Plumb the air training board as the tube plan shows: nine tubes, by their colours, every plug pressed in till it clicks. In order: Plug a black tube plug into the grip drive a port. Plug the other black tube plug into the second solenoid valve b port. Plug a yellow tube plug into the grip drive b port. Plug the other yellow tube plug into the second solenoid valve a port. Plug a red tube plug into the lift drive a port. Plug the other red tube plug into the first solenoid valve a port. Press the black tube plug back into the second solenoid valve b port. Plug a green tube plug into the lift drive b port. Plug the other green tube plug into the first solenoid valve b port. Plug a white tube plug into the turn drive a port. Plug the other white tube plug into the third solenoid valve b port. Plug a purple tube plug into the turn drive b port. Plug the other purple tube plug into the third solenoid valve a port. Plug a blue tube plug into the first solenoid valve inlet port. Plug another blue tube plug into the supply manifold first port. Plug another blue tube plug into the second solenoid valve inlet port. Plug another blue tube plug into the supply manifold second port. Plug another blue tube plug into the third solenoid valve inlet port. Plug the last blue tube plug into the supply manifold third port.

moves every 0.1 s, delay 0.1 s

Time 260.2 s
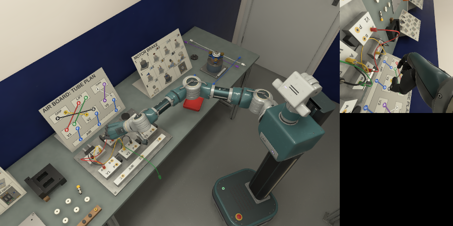C552 R426779437454564561420500440017t517525607i517570607m507544574r490540566l478539560e530736478

R496547507e499520491
R498533504e499515492
R500518502
R501506501
hold
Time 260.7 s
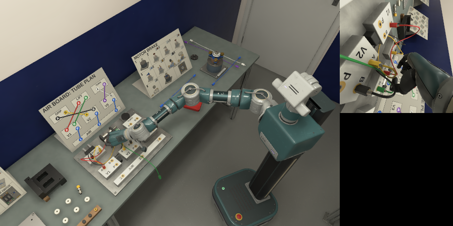C552 R424797440454564561420500440017t517525607i517570607m507544574r490540566l478539560e530745475

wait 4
R501500500
hold
hold
hold
R498506504t500502500i500498501
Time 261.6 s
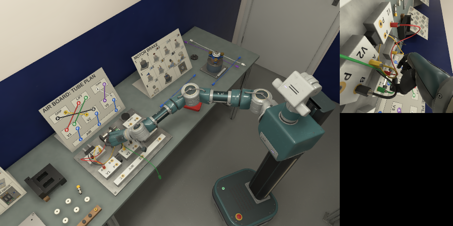C552 R424798440454564561420500440017t517525607i517570607m507544574r490540566l478539560e530746474

R494512508t500502499i500498499
R492512511i500498500
R493507510t501502499i501497499
R495503509t501505499i501495499m500500497r500500497l501501498
R497500506t500499500i500499500m500499500r500501500l500501500
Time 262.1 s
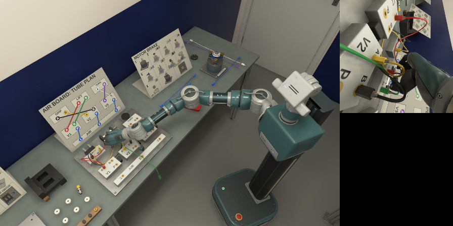C552 R420803445454564561420500440013t517528606i518566607m507544574r490540566l478539559e530748472

R499499503t500498501i499502501r500500501
Rl500500501
hold
hold
Rt500503500i500496500
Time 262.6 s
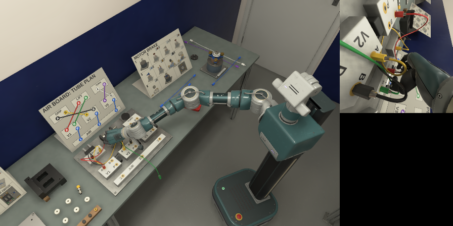C552 R419803446454564561420500440013t517527606i517567608m507543574r490540566l478539559e530749472

Rt500505500i501495500
Ri501495500
Rt500503500i501495500
Rt500502500i500495500
Rt500502500i500495500
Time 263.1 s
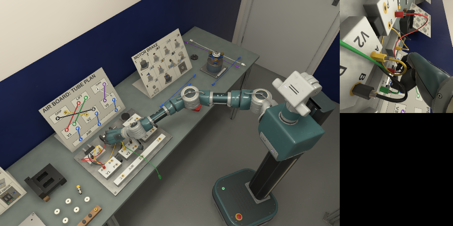C552 R419803446454564561420500440005t517532607i518560608m507543574r490540566l478539559e530749472

Rt500503500i500495500
Rt500503500i501495500
Rt500504500i500500499
R502499500t500499499i500499499
Rt501502498i501496498m500501499r500500499
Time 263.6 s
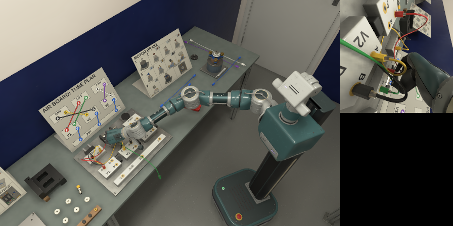C552 R419803446454564561420500440000t517535607i519556608m507543574r490540566l478539559e530749472

Rt501504497i501493497m500500497r500500497l501500497
Rm500500497
R502499500m500500497r500500497
Rm500500497r500500497l501500498
Rm500500497r500500497l501500498
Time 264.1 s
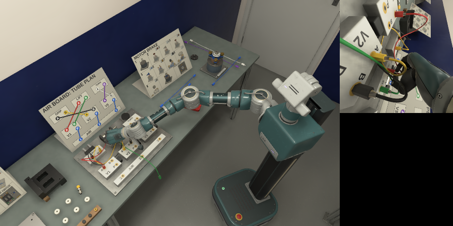C552 R419803446454564561420500440000t518534606i519555608m507543570r490540563l479539557e530749472

Rm500500497r500500497l500500498
Rm500500497r500500497l500500498
hold
Rm500500497r500501498l500501498
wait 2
R501499499m500501499r500501499l500501499
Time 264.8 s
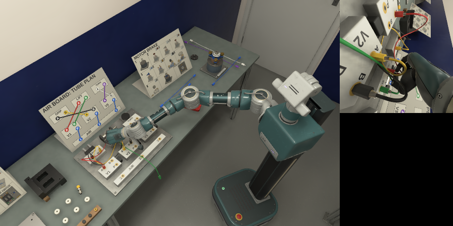C552 R419803446454564561420500440000t518534606i519555608m507544564r490540558l479540552e530749472

hold
R502501498
R502503498r499501499l500501499
R502505498
R502507499
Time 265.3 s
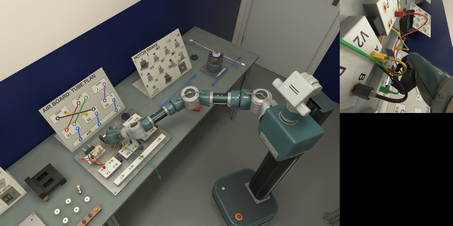C552 R419803446454564561420500440001t517534606i519555608m507544563r490541557l478542551e530749472

R502507499
R503508499
R503509499
R503510499
R502510500
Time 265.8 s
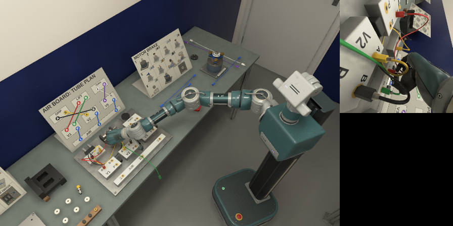C552 R419804446454564561420499440000t516535605i519555608m507544563r490542556l478542551e530750471

R502509500
R503506499
R503504499
hold
hold
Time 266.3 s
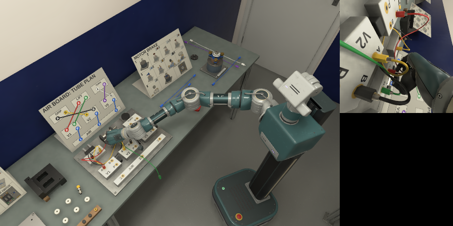C552 R419804446454564561420500440000t515535605i519555608m507544563r490542556l478542551e530750471

R503504499
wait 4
R503505499
R503506500
R503507500
R503509500
R503510499
R503511499
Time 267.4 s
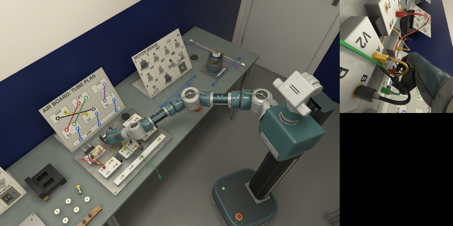C552 R419804446454564561420499440000t515535605i519555608m507544563r490542556l478542551e530750471

R503512499
R503513500
hold
hold
R502509499
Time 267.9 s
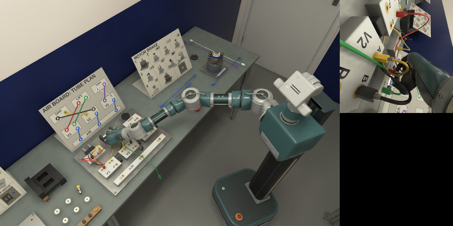C552 R419804446454564561420499440000t514536605i519556608m507544563r490542556l478542551e530750470

R503507499
R503506500
hold
hold
R502503499t503502500i501495498r500501500l500499501
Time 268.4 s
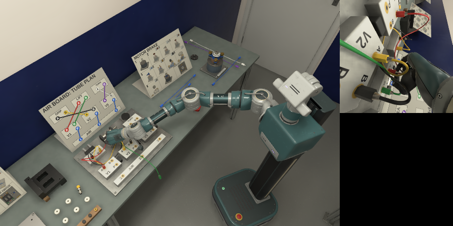C552 R419804446454565561420499440000t515535605i519556608m507544563r490542556l478542551e530750471

R502500499500500500500t503497501i500502500m500499504r500500503l501498502
R502500499t502494501i499511500m499499509r500498508l501499505
Rt501491501i498513500m499500508l501499505
Rt500491502i498511500m500500506r500499503l500499503
Rt500493501m500500504r500500502l500500502
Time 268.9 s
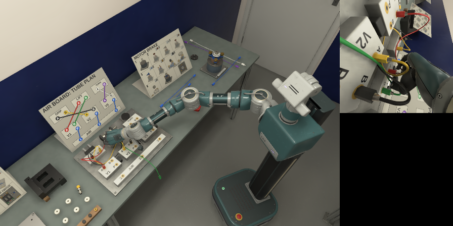C552 R419804446454565561420500440012t517528606i517566608m506544571r490540563l479540556e530750471

Rt501495500i500502500r500500502l500500502
R503498498m500501502
R510492489i500499500m500501502
R517483480t500500499r500500501l500500501e501490506
R520464479502497502500t500501500m500499500e501481513
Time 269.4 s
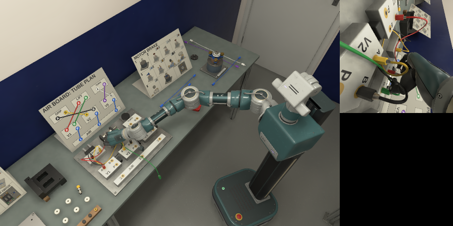C552 R421802443454565561420499440020t517521607i517569608m506544575r490540565l478540558e530749472

R521447483504495503500t500502500m500500499e502476519
R527440486505493505500t500502500m500500499l501499501e506475527
R536446486506492505500t500502500e509478530
R550465482506491506500e511487529
R562488477507490506500e511498526
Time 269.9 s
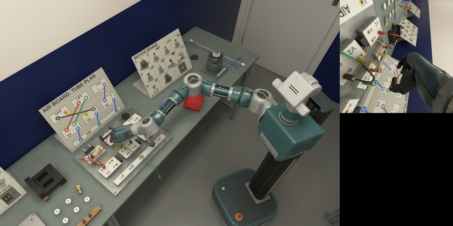C552 R435777434442556559428498431017t517524606i517569608m506544575r490540566l479539560e532738484

R568503474507490506500e509502520
R569509474506491506500
R568513473505493505500
R567516473505494504500
R565521472504496502500e494512486
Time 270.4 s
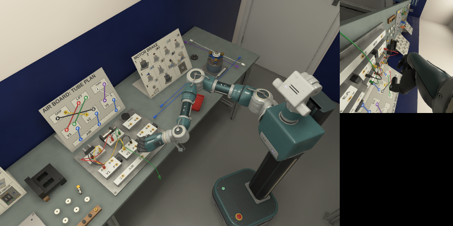C552 R469779421428544554440499420017t517524606i517569608m506544575r490540566l479539560e537739494

R564525472502498501500e491515478
R562528472e489519470
R561533473501500500500
R555540474
R548548477
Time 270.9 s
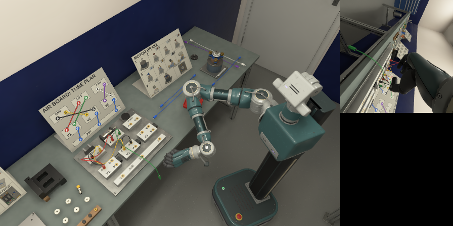C552 R500792408425541552443500418017t517524606i517569608m506544575r490540566l479539560e532748482

R537557481e502540464
R527564486e507539470
R518566490e510537477
R512563493e512534482
R508551494
